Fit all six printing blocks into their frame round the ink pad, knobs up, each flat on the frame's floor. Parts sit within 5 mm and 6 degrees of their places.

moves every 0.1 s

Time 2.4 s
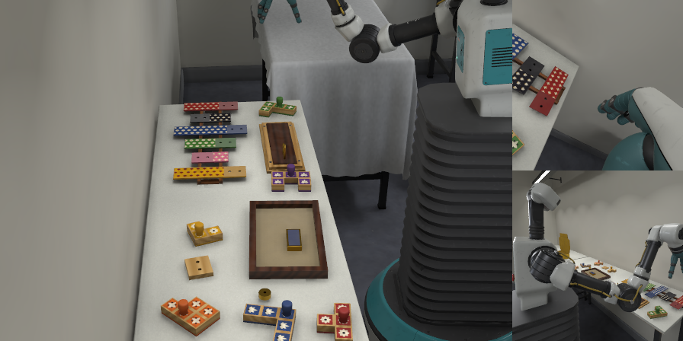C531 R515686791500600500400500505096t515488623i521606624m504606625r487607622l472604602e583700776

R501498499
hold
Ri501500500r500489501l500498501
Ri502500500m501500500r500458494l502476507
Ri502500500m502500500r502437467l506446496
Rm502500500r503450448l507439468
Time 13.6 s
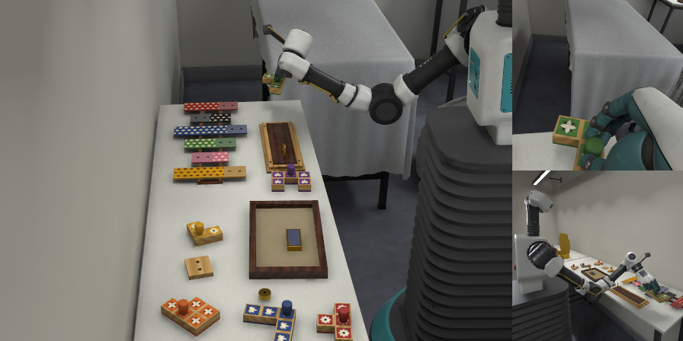C531 R513721759460588524539492592014t516534624i524563625m506563625r490543556l478541551e590722709

B500564510
B500567510
B500569511
B500570511
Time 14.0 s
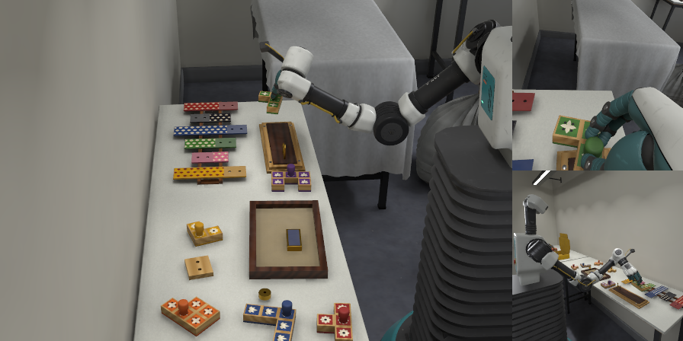C531 R510721725459588523536492593014t516534624i524563625m506563625r490543556l478541551e588722678

B500572511
B500572511
B500573512
B499571512
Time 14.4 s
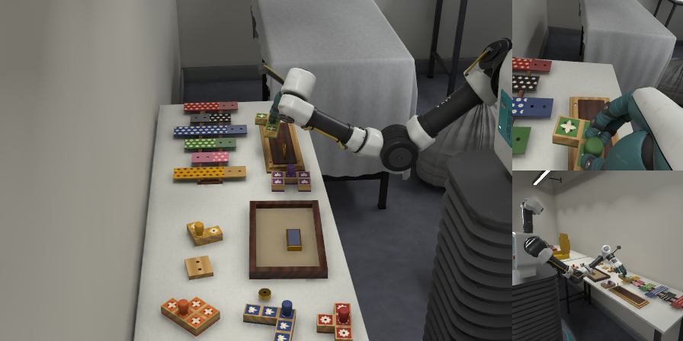C531 R508721688458588522532492594014t516534624i524563625m506563625r490543556l478541551e588722644

B499571511
R502498500 B500571511
B500568511
B500566511
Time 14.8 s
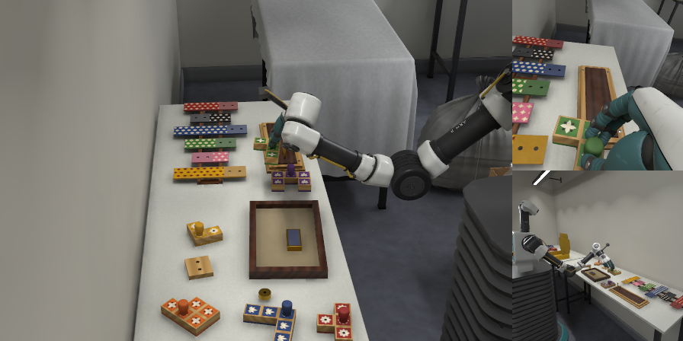C531 R507721656458588520529492595014t516534624i524563625m506563625r490543556l478541551e588723610

B500563510
B500560509
B500556509
B500552508
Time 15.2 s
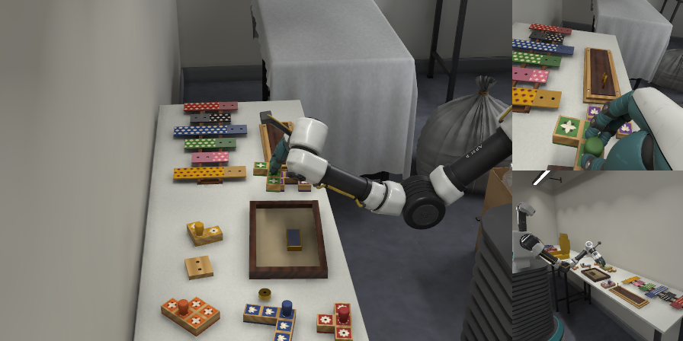C531 R508721624457588519527492596014t516534624i524563625m506563625r490543556l478541551e590723582

B500548507
B500543507
B500538506
B500532505
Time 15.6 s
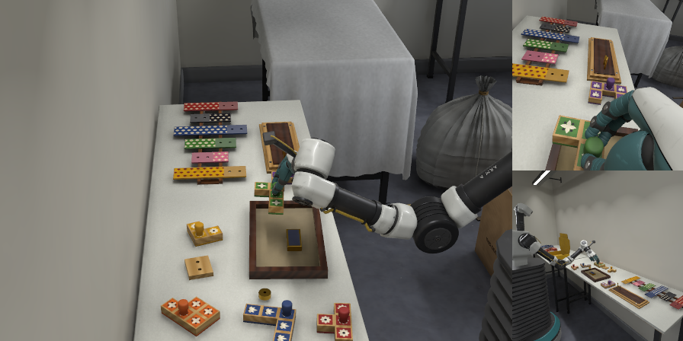C531 R509721598457588518524492597014t516534624i524563625m506563625r490543556l478541551e592723561

B500527504
B500522504
B500515502
B500509501
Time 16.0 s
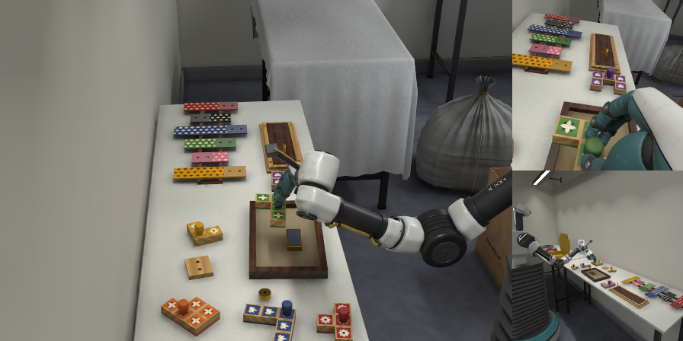C531 R509721587456588518523492597014t516534624i524563625m506563625r490543556l478541551e593723550

hold
hold
hold
Rt501512497m500493497
